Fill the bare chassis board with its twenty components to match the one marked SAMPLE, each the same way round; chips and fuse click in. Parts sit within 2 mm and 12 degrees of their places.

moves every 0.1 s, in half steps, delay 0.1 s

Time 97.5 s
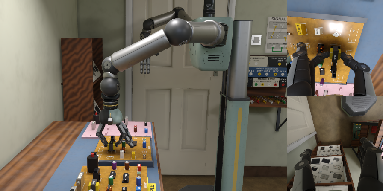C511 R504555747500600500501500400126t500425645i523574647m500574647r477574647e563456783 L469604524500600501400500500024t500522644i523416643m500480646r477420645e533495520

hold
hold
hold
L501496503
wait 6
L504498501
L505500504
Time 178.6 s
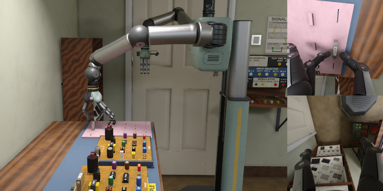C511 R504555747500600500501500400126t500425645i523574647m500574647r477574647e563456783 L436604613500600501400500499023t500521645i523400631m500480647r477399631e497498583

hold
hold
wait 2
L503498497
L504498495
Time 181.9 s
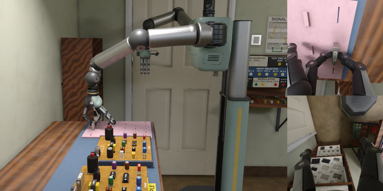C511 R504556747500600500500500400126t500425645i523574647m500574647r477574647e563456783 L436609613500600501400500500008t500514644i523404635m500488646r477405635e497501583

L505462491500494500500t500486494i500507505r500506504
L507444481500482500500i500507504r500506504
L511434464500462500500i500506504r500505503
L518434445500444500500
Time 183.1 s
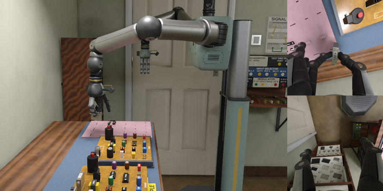C511 R504556747500600500500500400126t500425645i523574647m500574647r477574647e563457783 L446589578499600501475501403008t500514644i523418644m500488646r477419644e509491545

L523496425500414500500e529498457
L523498427500416500500e529502457
L523498427500416500500e529512462
L520498428500416500500e528500464
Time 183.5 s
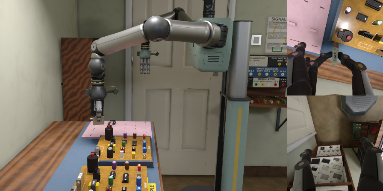C511 R504555747500600500501500400126t500425645i523574647m500574647r477574647e563456783 L450588562499600501539501408008t500514644i523418644m500488646r477422645e517492535

L523502427500416500500e527496467
L520498428500416500500
L520500428500416500500
L520508428500418500500
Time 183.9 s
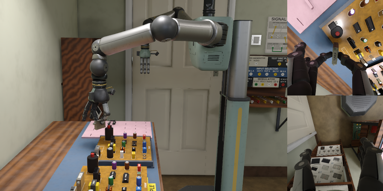C511 R504555747500600500500500400126t500425645i523574647m500574647r477574647e563456783 L454589546499600501586501450008t500514644i523418644m500488646r477422645e523493528

L516520440499430502500
L513538454497446501500
L507548470500466500500
L503550486500484500500
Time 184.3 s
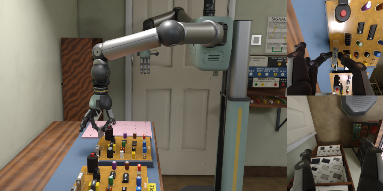C511 R504555747500600500500500400126t500425645i523574647m500574647r477574647e563456783 L457595534499600500600501496008t500514644i523418644m500488646r477422645e526498525

L501538498
L502520501
hold
L504498501
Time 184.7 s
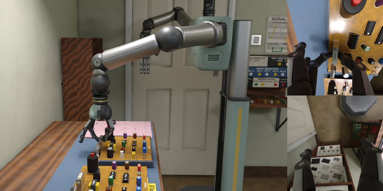C511 R504555747500600500501500400126t500425645i523574647m500574647r477574647e563456783 L457603533499600500600501500008t500514644i523418644m500488646r477422645e526501526

hold
L502498501
hold
L502498501500498500500
hold
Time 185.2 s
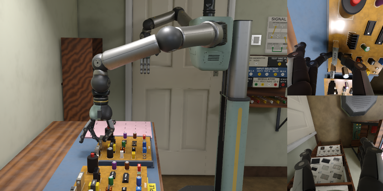C511 R504555747500600500500500400126t500425645i523574647m500574647r477574647e563456783 L457603533499600500600501500008t500514644i523418644m500488646r477422645e526501526

hold
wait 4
L501498503
hold
hold
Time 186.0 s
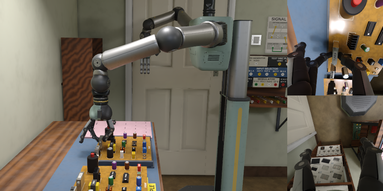C511 R504555747500600500500500400126t500425645i523574647m500574647r477574647e563456783 L457603534499600500600501501008t500514644i523418644m500488646r477422645e525501526

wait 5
L500498500
L500502500
L502504501
L503504499
L503504499
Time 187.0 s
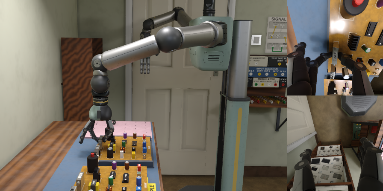C511 R504555747500600500500500400126t500425645i523574647m500574647r477574647e563456783 L457603533499600500600501501008t500514644i523418644m500488646r477422645e525502526

L502504501
L502502501
hold
hold
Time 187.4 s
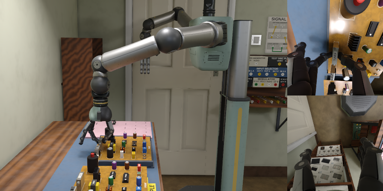C511 R504555747500600500500500400126t500425645i523574647m500574647r477574647e563456783 L457604533499600500600501501008t500514644i523418644m500488646r477422645e525502527

L502500501t500490496i500501500m500516493
Lt500497499m500506498
L502500501t500501500i500499500m500499500
Li500499500
Lt500501500
L503498499m500500499
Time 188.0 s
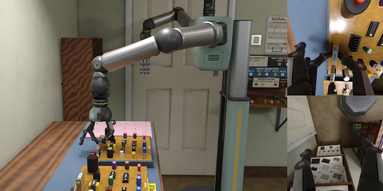C511 R504555747500600500500500400126t500425645i523574647m500574647r477574647e563456783 L457605534499600500600501501012t500515645i523418644m500486647r477422645e525502527

Lt500503500m500497500
L502496501t500503500e494490504
L502494501e497494503
L502488501i500496498r500495498e499498502
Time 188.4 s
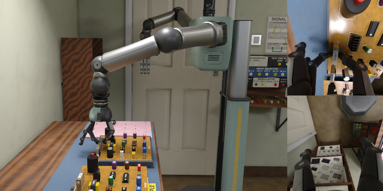C511 R504556747500600500500500400126t500425645i523574647m500574647r477574647e563457783 L457605533499600500600501501017t500518645i523418644m500484646r477422645e525501527

L504482500t500501500i500489493m500499500r500486492e500494500
L503476499t500501500i500485490m500499500r500486492e500490500
L502470501i500487490r500487491e500484500
L502470501i500490492m500499500r500488491e498488499
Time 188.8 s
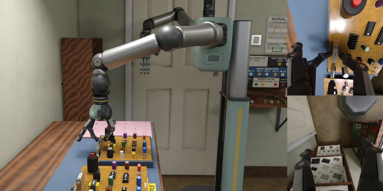C511 R504555747500600500501500400126t500425645i523574647m500574647r477574647e563456783 L457601533499600500600501501019t500519645i523407637m500483647r477409638e526499526

L502480501i500493494r500491493
L502490501r500494495
L502496501r500497497
hold
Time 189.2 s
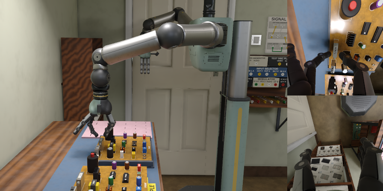C511 R504555747500600500501500400126t500425645i523574647m500574647r477574647e563457783 L457597533499600500600501501020t500519645i523398630m500482647r477399631e526498525

hold
Lt500501500
Lt500509503m500492503
Lt500523506m500474505
Lt500544503m500457502
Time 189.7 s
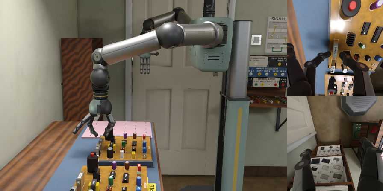C511 R504555747500600500501500400126t500425645i523574647m500574647r477574647e563457783 L457597533499600500600501501029t500524646i523398630m500477648r477398629e526498525

Lt500545499m500455497
Lt500537494m500468495
Lt500520494m500484496
hold
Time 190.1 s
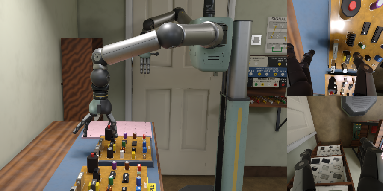C511 R504555747500600500500500400126t500425645i523574647m500574647r477574647e563457783 L457597533499600500600501501123t500570647i523398630m500429648r477398629e526498525

hold
L502494501t500501499m500501499
L501488503500502500500t500497500m500505500
L502478511500512500500t500493500m500508500
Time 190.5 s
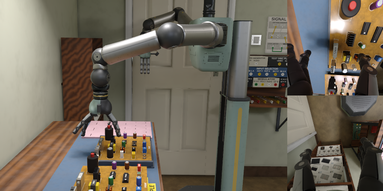C511 R504555747500600500500500400126t500425645i523574647m500574647r477574647e563457783 L457596534499600500600501501126t500574645i523398630m500428647r477398629e526497525

L503470527500524500500t500490500m500509500
L502468552500544500500t500489500m500510500
L503474573500564500500t500491500m500510500
L502484588500576500500t500493500m500511500
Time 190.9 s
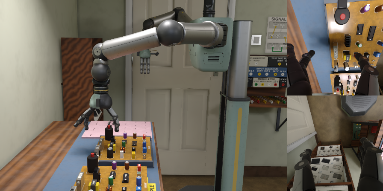C511 R504555747500600500500500400126t500425645i523574647m500574647r477574647e563457783 L457591542499600500597501475105t500562645i523398630m500440647r477398629e525494526

L501492594500584500500t500495500m500511500e470480529
L500496594501586498500t500494499m500511499
L499496596501586498500t500493499m500511495
L500500594500584500500t500492499m500511491
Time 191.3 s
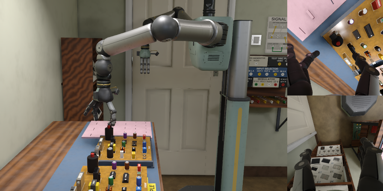C511 R504555747500600500500500400126t500425645i523574647m500574647r477574647e563456783 L457589562499600500563501422084t500555645i523398630m500453646r477398629e518491533

L500498594502586501500t500492500m500510488
L500498594501586498500t500491497m500510488e460486556
L498498593500584500500t500491494m500510493e460484562
L495496594500584500500t500491491m500510497e461486566
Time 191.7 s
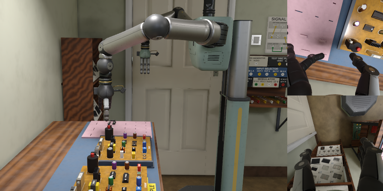C511 R504556747500600500500500400126t500425645i523574647m500574647r477574647e563456783 L456589583500600500502500400060t500546644i523398629m500468632r477398629e510488544

L495498594500586500500t500491488m500510499e464486568
L496500597502586501500t500490489m500511499e466486575
L497498595500586500500t500491493e470488576
L495496594500586500500t500492497m500505500e471488583
